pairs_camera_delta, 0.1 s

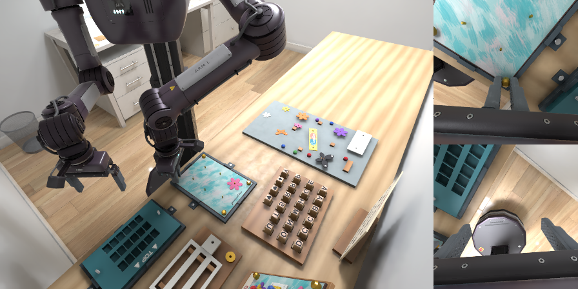R -319 116 658, 5 69 72, -100 4 3, 110. L -128 102 758, 5 69 72, -15 72 -68, 13. Base. Camera 646, -5 -69 -72

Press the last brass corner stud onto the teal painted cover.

R: position x=+0 y=+0 z=+0 rotation rx=+0.1 ry=+0.0 rz=-0.1 | L: position x=+0 y=+1 z=+0 grip=-12 | base forward=+0 left=+0 turn_left=+0.0
